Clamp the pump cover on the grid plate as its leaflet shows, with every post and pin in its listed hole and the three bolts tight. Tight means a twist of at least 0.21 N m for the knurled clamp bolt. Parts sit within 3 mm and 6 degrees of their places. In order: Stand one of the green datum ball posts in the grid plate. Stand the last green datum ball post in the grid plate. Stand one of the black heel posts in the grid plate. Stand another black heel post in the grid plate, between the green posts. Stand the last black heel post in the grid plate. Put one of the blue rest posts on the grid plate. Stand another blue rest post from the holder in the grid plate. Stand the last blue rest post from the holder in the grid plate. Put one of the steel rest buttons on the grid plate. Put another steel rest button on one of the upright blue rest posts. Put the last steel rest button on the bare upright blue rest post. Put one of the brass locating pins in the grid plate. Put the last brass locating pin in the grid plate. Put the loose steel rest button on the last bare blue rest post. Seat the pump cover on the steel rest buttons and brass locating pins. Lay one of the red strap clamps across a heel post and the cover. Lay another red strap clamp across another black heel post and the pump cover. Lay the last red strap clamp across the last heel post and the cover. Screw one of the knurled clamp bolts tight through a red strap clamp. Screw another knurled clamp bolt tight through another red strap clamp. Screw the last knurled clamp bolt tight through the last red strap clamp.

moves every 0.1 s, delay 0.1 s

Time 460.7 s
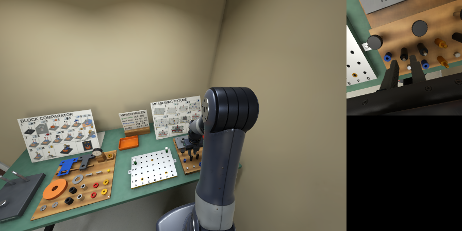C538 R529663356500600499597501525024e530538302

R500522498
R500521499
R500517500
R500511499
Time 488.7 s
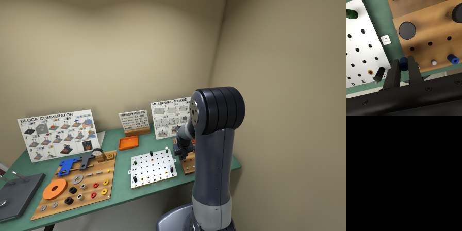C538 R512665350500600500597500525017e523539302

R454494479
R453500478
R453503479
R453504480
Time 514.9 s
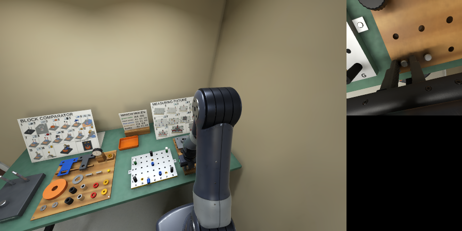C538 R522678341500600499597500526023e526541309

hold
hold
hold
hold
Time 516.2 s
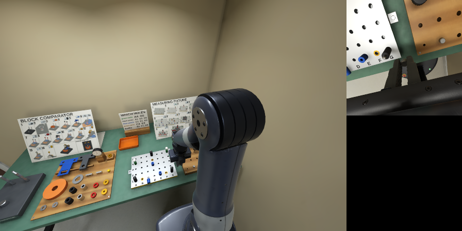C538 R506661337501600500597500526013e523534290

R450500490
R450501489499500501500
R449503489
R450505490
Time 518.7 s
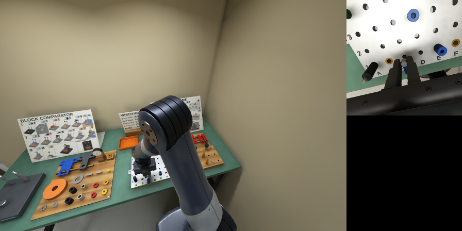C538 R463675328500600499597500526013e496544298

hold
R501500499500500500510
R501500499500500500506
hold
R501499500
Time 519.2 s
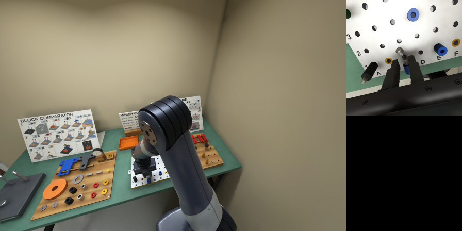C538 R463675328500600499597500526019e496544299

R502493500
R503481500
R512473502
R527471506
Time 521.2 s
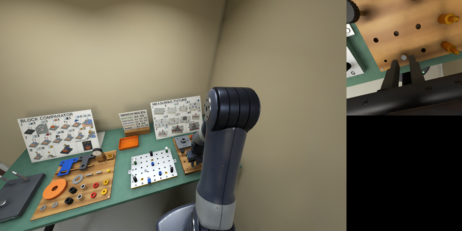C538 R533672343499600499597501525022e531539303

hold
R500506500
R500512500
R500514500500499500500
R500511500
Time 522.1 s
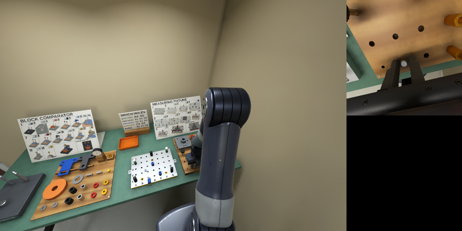C538 R533678344500600499597500526022e531542310

R500499499500500500478
hold
hold
hold
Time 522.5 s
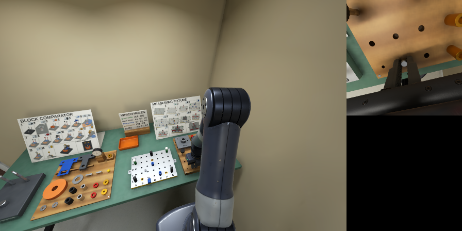C538 R532678343500600499597500526013e531542310

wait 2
R500489500
R498479500
R485475500
R470478501
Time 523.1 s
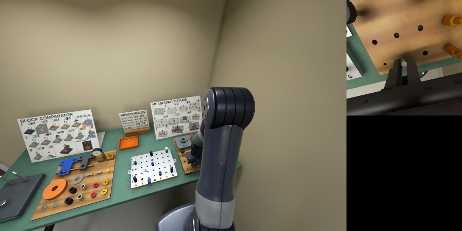C538 R532674344500600499597500526013e531540305

R458486503500500500500
R453494503
R450498503
R450499503
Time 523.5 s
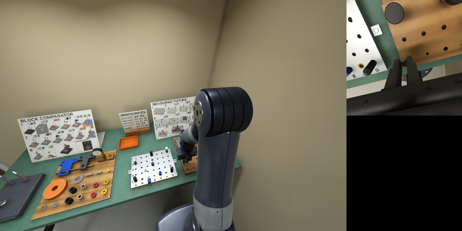C538 R516667345501600499597500525013e524537300

R450500503
R449500503
R450500503
R450499503
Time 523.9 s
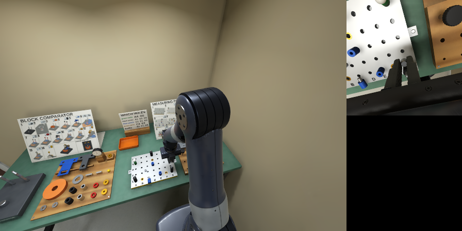C538 R494667346501600499597499526013e514539301

R452500503
R456503503
R468507502
R479511501
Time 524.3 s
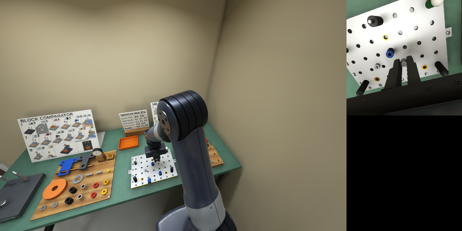C538 R473667347501600499597499526013e504543304

R491508501
hold
R501499500
hold
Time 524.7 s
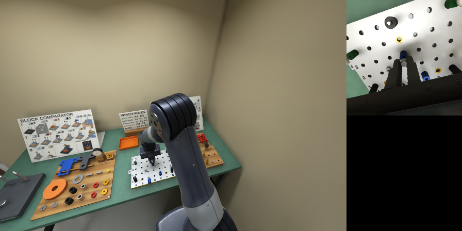C538 R468671348500600499597500526013e500546306

hold
R500501500
R500503500
R500504499
R501504499
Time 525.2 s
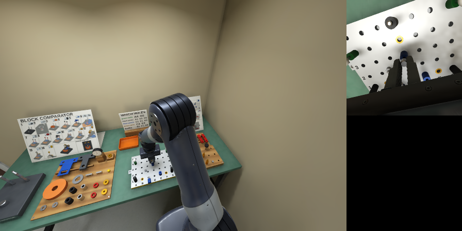C538 R467671348500600499597500526013e499546307

R501504500
R501504500
R501504500
R501503499
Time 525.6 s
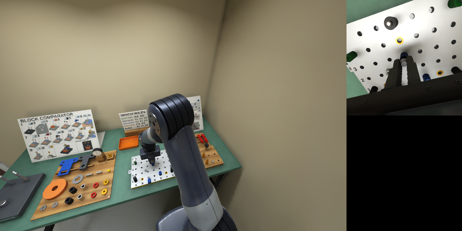C538 R467673348500600499597500526013e499547308

R501503499
R500503499
hold
R501501500
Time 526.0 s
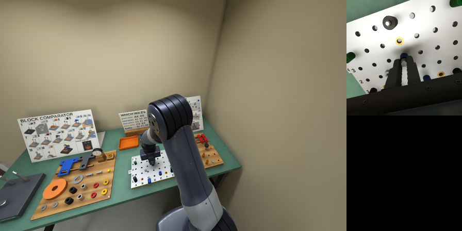C538 R467675348500600499597500526013e498547308

hold
hold
R501501500500500500510
R501501500500500500506
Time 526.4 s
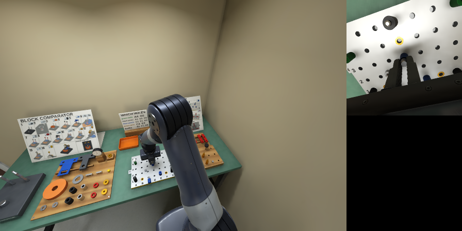C538 R467675348500600499597500526013e498547308

hold
hold
R502494500
R505484500
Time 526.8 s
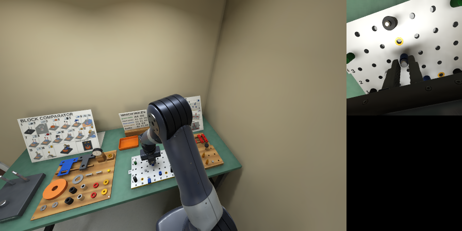C538 R467675348500600499597500526019e498548309

R516479500
R532482500
R545487501
R551492501
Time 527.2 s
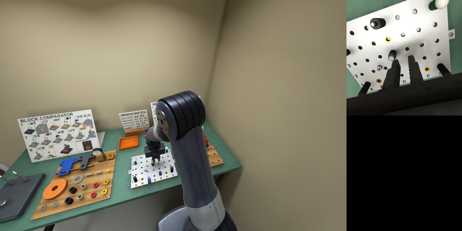C538 R477667348500600499597500526019e504543305

R552496501500500500503
R553497502
R553496502
R553496501
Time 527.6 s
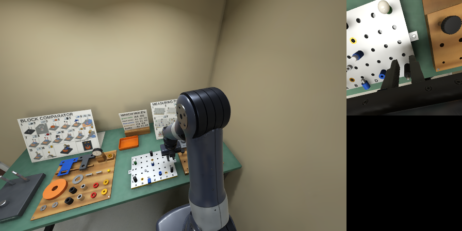C538 R499665349499600499597501525022e516539302

R553496502
R553496502
R553496502
R553497501
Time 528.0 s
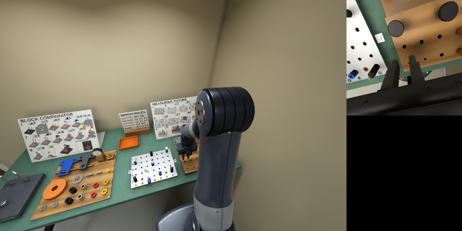C538 R521663350499600499597501525022e526537300

R554496501
R552496502
R552496502
R553497502
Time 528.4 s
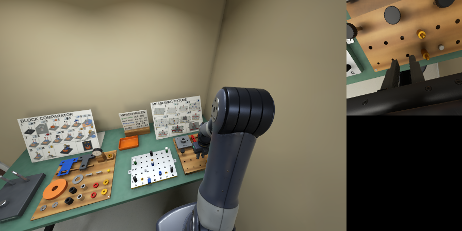C538 R544662351499600499597502526022e534537299

R548503502
R541514502
R528522502
R513525501
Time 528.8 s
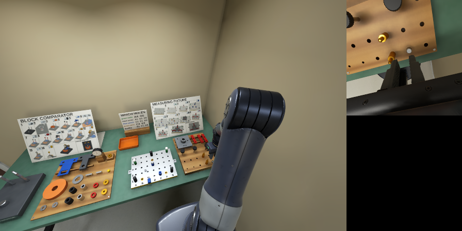C538 R563665352499600499597502525022e543539302

R503519501
R500509500
hold
hold
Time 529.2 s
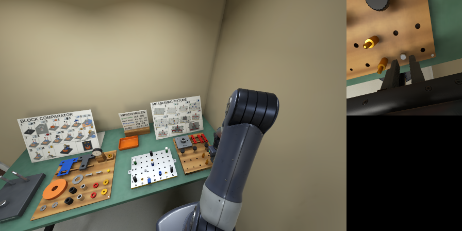C538 R565672352499600499597501526022e547543308

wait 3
R499500499
hold
hold
R500499500
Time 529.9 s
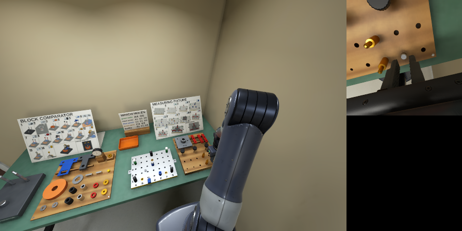C538 R564672352499600499597501526022e547543308

hold
R500501500
R500506500
R499512501
R499514501
R500511500
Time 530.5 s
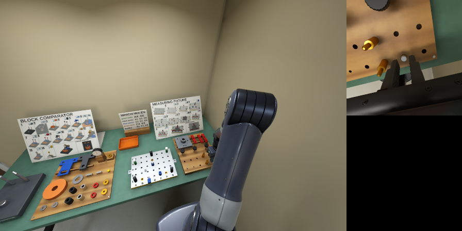C538 R564675352499600499597501526022e547544310

R500507499
R500504499
R500501500
hold
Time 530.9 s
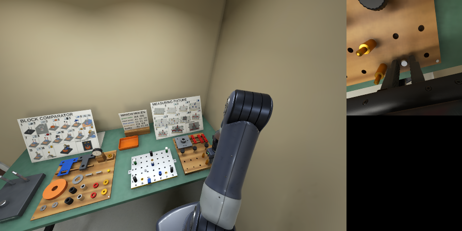C538 R564678352499600499597501526022e548546313

R500499500500500500478
hold
hold
R500500499
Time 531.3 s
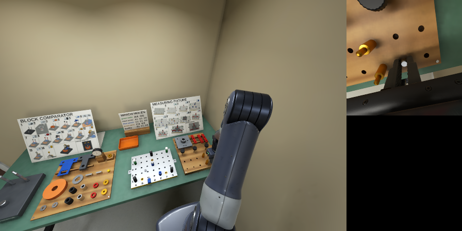C538 R564678352499600499597501525013e548546313

hold
hold
R500488499
R498475499
R492464498
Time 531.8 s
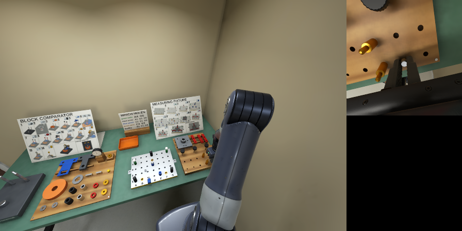C538 R564675352499600499597501525013e548545312

R483461496
R468470492
R455484489500500500500
R449495488
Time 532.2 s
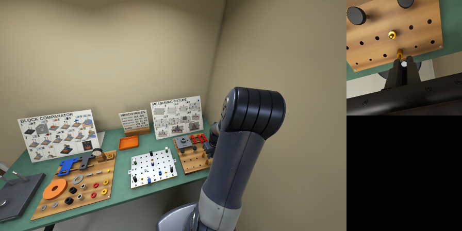C538 R554661350500600499597500525013e540538299

R447499488
R448501488
R447501488
R447501488
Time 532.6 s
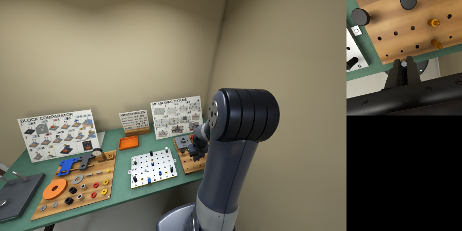C538 R531661344501600499597500525013e531535293

R448501487
R447501487
R446501488
R447502488
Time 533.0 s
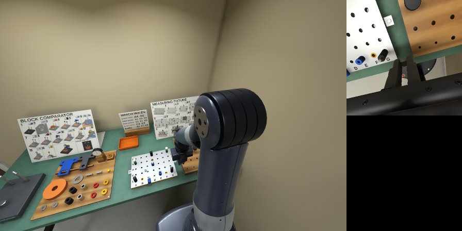C538 R508661339501600499597499525013e524534291

R448503488
R451508489
R456514490
R470519494
